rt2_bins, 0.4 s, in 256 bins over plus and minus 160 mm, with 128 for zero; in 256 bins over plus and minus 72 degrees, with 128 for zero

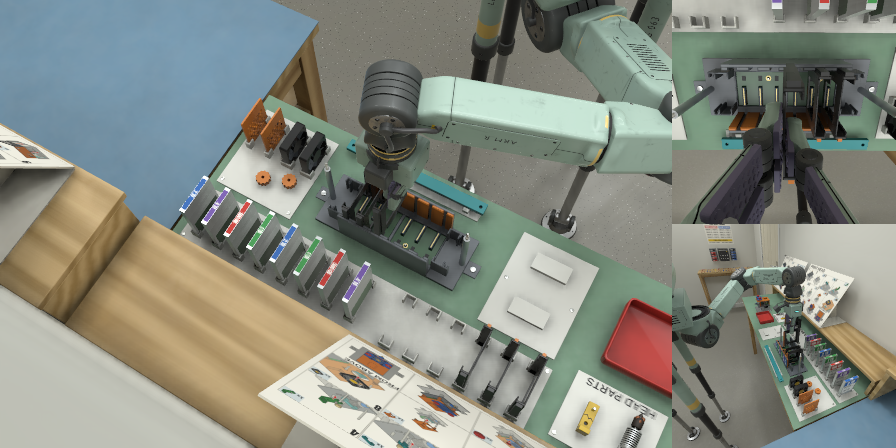R 604 -143 170, 0 0 -100, -14 -99 0, 1. Base. Camera 1029 35 1146, -33 -22 -92, -39 92 -9

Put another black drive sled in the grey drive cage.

0 122 122 118 128 128 128 255 128 128 128
